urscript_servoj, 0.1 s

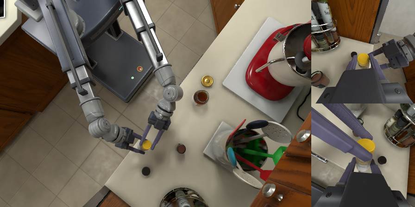R joints 30 44 43 31 -59 -66, 633 -384 987, 67 13 -73, 38 -90 20, 42. L joints -30 109 134 57 -55 -56, 643 -365 1054, 15 -88 -45, -94 -27 21, 38. Torso joints 671. Camera 650 -319 1887, -10 13 -99, 80 60 0
servoj([0.5229, 0.044, 0.043, 0.5495, -1.0213, -1.1549]) # right
rq_move(121) # right
servoj([-0.5279, 0.109, 0.134, 0.9946, -0.9557, -0.9757]) # left
rq_move(134) # left
set_torso([0.671])

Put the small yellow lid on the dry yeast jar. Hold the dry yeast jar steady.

servoj([0.5636, 0.057, 0.056, 0.6556, -1.1632, -1.3035]) # right
rq_move(152) # right
servoj([-0.5046, 0.121, 0.146, 1.0389, -1.0937, -1.1355]) # left
rq_move(255) # left
